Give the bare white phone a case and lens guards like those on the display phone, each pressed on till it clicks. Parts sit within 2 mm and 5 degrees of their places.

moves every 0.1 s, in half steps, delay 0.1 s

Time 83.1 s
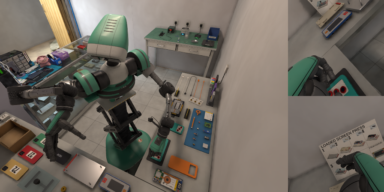C542 R431618316558554439422517440096t515488623i521606624m504606625r487607622l472604602e346615384 L515711357500600500555500583017t517476607i517431607m506457573r490460563l478460556e541671458

Lm500500501r500500502l500500502
Lr500500502l500500502
L500498500498500499500t500503500i500498500
L502480501492500497500t498508501i499492500
L506460502485500497500t497513507i498487507
L506446502478500496500t498513511i499489510
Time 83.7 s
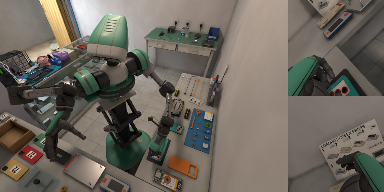C542 R431618316558554439422517440096t515488623i521606624m504606625r487607622l472604602e346615384 L515709357501600498555501583021t517478606i517428608m506456574r490460566l478460559e542671459

L508446503478500496500i499492509
L505446504478500496500t499504504i500496504
L506446502478500496500t500501501
L506446502478500496500
L506448502478500496500
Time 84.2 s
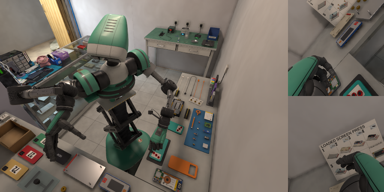C542 R431618316558554439422517440096t515488623i521606624m504606625r487607622l472604602e346615384 L517695357504598479555515582041t514491617i515415618m506456574r490460566l478460559e546671465

L503466502
L502486501
L503498500500500500500
L501500498
hold
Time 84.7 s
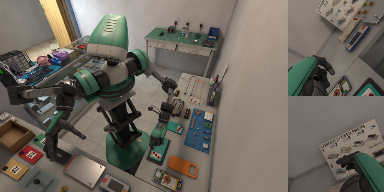C542 R431618316558554439422517440096t515488623i521606624m504606625r487607622l472604602e346615384 L518687357506595469556522580041t515491617i515414618m506456574r490460566l478460559e548670468

hold
hold
hold
hold
hold
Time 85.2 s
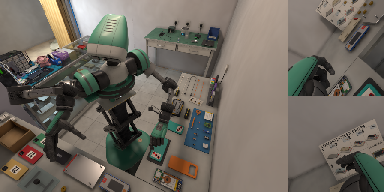C542 R431618316558554439422517440096t515488623i521606624m504606625r487607622l472604602e346615384 L518688357506595469556522580041t515491617i515414618m506456574r490460566l478460559e548670468

hold
hold
hold
hold
hold
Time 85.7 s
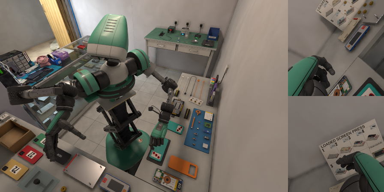C542 R431618316558554439422517440096t515488623i521606624m504606625r487607622l472604602e346615384 L518688357506595469556522580041t515491617i515414618m506456574r490460566l478460559e548670468

done
